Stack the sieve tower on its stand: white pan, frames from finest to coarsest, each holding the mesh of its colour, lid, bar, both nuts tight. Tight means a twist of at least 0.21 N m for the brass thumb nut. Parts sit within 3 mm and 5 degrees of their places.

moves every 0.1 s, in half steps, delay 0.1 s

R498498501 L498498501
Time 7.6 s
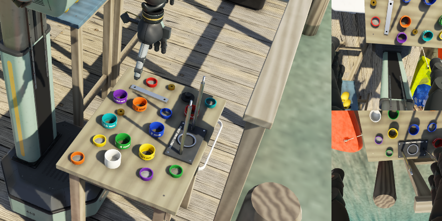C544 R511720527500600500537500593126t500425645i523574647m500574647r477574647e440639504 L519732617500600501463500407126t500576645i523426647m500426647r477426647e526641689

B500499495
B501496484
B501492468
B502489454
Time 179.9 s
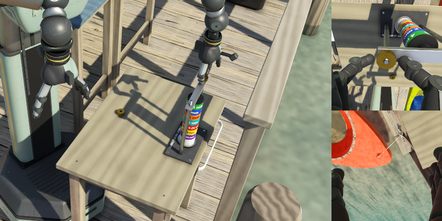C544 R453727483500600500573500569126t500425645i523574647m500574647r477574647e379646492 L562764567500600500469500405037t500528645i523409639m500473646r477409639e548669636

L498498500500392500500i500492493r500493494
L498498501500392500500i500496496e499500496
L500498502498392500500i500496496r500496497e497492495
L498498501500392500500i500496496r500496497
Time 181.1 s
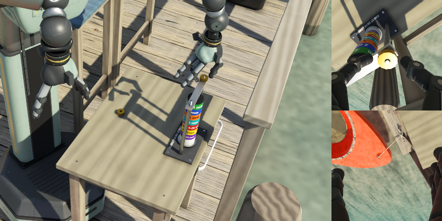C544 R453727483500600500573500569126t500425645i523574647m500574647r477574647e379646492 L562764566500600500589500546040t500530645i523398629m500472646r477401632e549673637

L498498500500392500500
L498498501500392500500e501504496
L498498501500390500500e499496496
L498498501498394500500
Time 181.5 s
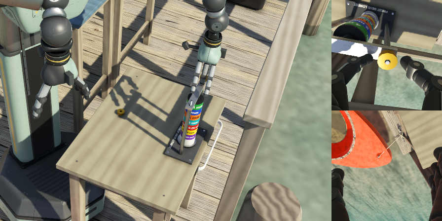C544 R453727483500600500573500569126t500425645i523574647m500574647r477574647e379646492 L563764566500600500525500597040t500530645i523397629m500472646r477401632e549672637

L497498503500394500500e499498496
L497498503500392500500e497494493
L498498500500390500500
L498500501500398500500
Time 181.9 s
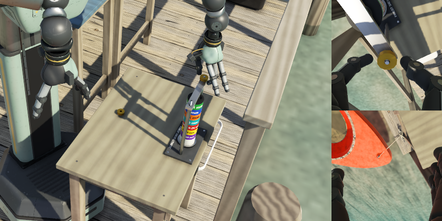C544 R453727483500600500573500569126t500425645i523574647m500574647r477574647e379646492 L562764567500600500438500579040t500530645i523397629m500472646r477401632e549672637

L500498502498438500500
L500498502498480500500
L498498501
hold
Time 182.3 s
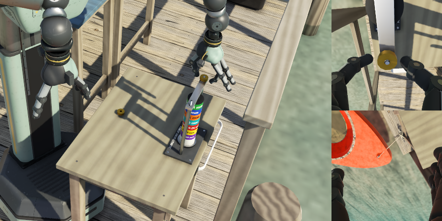C544 R453727483500600500573500569126t500425645i523574647m500574647r477574647e379646492 L563764567500600500413500550040t500530645i523397629m500472646r477401632e550674638

Lt500498500m500501500r500497497
L498498501500502500500t500495500m500505500
L498498501500504500500t500492500m500508500
Lt500490500m500510500
Lt500497499i500501501m500504499
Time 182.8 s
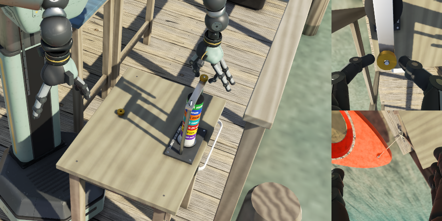C544 R453727483500600500573500569126t500425645i523574647m500574647r477574647e379646492 L563764566500600500414500551035t500527645i523397629m500474646r477402633e550674638

Lt500500501i500500501m500500501
L498498501500508500500t500497499i500501501m500505499e496492489
L498498501500546498500t500492498i500505504m500512497r500499499e495486488
L498498501500586498500t500489496i500507506m500517494r500503502
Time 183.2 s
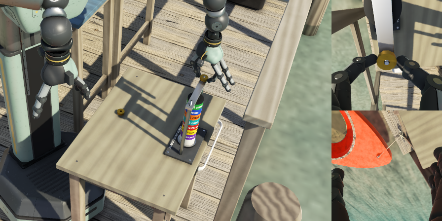C544 R453727483500600500573500569126t500425645i523574647m500574647r477574647e379646492 L563764567500600500416500554026t500523645i523398629m500479647r477402633e550674637

L498498501500604500500i500506505m500515494r500505504
L498498501500608500500t500488496i500504503m500516494r500505503e495484488
L498498501500610500500i500504503r500503502
L498498500500608500500
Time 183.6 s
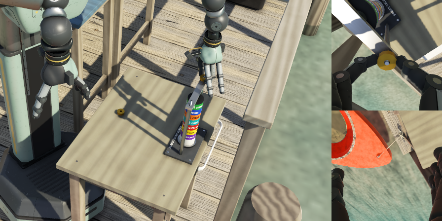C544 R453727483500600500573500569126t500425645i523574647m500574647r477574647e379646492 L562764567500600500471500596022t500521645i523407637m500481646r477409639e549670637

L498498500502608500500i500503502r500499499e493484486
L498498500500608498500
L498498500500608500500
L498498500500606500500e498498491
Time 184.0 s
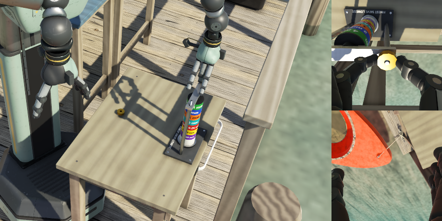C544 R453727483500600500573500569126t500425645i523574647m500574647r477574647e379646492 L562764567500600500551500586022t500521645i523411640m500481646r477414642e547667636

L498498500500606500500i500501501r500496498
L498496500500608500500e501504494
L498498500500608498500
L498498500500606498500e501504494
